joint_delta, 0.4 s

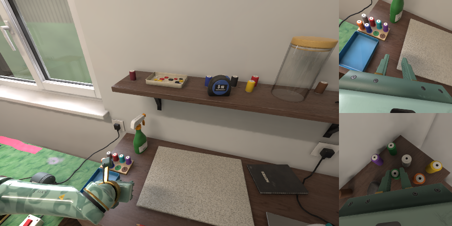R joints 81 19 -2 50 142 107 -20, 693 -473 1263, 57 -34 -75, -51 -86 0, 24. L joints 34 65 -74 136 31 -94 -61, 378 283 946, 66 14 -74, 21 -98 -1, 34. Torso joints 420. Base. Head 18 34. Camera 125 27 1476, 79 26 -56, 31 -95 0

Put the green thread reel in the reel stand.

R528499496479494506493494 B500500500 E500501
